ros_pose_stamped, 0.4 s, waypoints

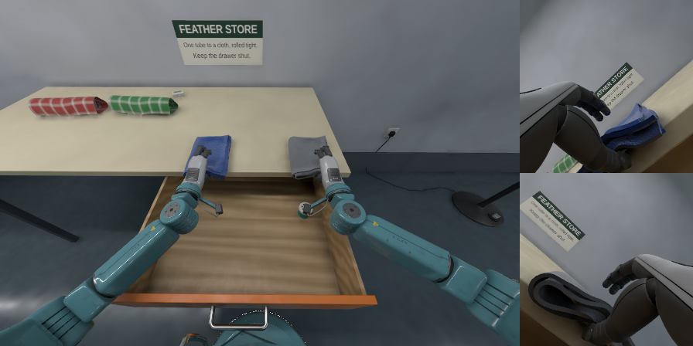R 601 -199 837, 79 -1 -62, 62 0 79, 64, tips 15 8 125, 21 88 126, 4 87 125. L 602 180 836, 79 0 -62, -62 1 -79, 65, tips 15 -7 124, 21 -86 126, 4 -87 125. Base. Head 0 49. Camera 185 0 1268, 66 0 -75, 0 -100 0
right_pose: {position: {x: 0.6014, y: -0.1986, z: 0.8370}, orientation: {x: 0.639, y: 0.634, z: 0.307, w: 0.310}}
right_gripper: {position: 0.0639}
right_thumb: {thumb_x: 0.0154, thumb_y: 0.0083, thumb_z: 0.1246}
right_index: {index_x: 0.0211, index_y: 0.0878, index_z: 0.1257}
right_middle: {middle_x: 0.0043, middle_y: 0.0866, middle_z: 0.1254}
left_pose: {position: {x: 0.6022, y: 0.1802, z: 0.8363}, orientation: {x: -0.633, y: 0.639, z: -0.309, w: 0.309}}
left_gripper: {position: 0.0648}
left_thumb: {thumb_x: 0.0152, thumb_y: -0.0071, thumb_z: 0.1244}
left_index: {index_x: 0.0211, index_y: -0.0865, index_z: 0.1256}
left_middle: {middle_x: 0.0038, middle_y: -0.0875, middle_z: 0.1253}
base: {forward: 0.0000, left: 0.0000, turn_left: 0.000}
head: {pan: 0.002, tilt: 0.851}

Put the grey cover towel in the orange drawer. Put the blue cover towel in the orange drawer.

right_pose: {position: {x: 0.6031, y: -0.1987, z: 0.8449}, orientation: {x: 0.639, y: 0.634, z: 0.307, w: 0.310}}
right_gripper: {position: 0.0517}
right_thumb: {thumb_x: 0.0154, thumb_y: 0.0178, thumb_z: 0.1241}
right_index: {index_x: 0.0210, index_y: 0.0795, index_z: 0.1252}
right_middle: {middle_x: 0.0043, middle_y: 0.0804, middle_z: 0.1249}
left_pose: {position: {x: 0.6049, y: 0.1803, z: 0.8446}, orientation: {x: -0.636, y: 0.640, z: -0.307, w: 0.303}}
left_gripper: {position: 0.0455}
left_thumb: {thumb_x: 0.0152, thumb_y: -0.0169, thumb_z: 0.1238}
left_index: {index_x: 0.0211, index_y: -0.0782, index_z: 0.1253}
left_middle: {middle_x: 0.0039, middle_y: -0.0807, middle_z: 0.1250}
base: {forward: -0.0003, left: -0.0006, turn_left: 0.000}
head: {pan: 0.011, tilt: 0.849}
